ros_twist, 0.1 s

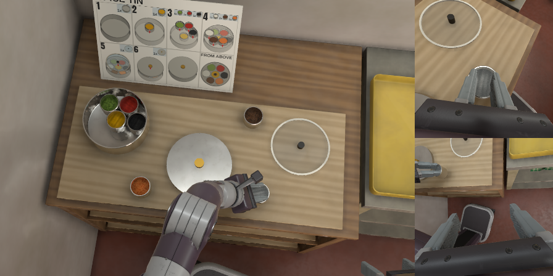R 311 -265 279, 30 32 -90, 41 -90 -18, 94. L 417 54 86, 38 -53 -76, -81 -58 0, 28. Base. Camera 126 115 1423, 28 9 -96, 35 -94 1

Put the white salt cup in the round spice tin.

right_twist: {linear: {x: -0.003, y: -0.001, z: 0.001}, angular: {x: 0.00, y: 0.00, z: 0.00}}
right_gripper: {position: 0.094}
left_twist: {linear: {x: 0.024, y: 0.170, z: 0.114}, angular: {x: 0.00, y: 0.00, z: 0.58}}
left_gripper: {position: 0.029}
cmd_vel: {linear: {x: 0.000, y: 0.000}, angular: {z: 0.00}}
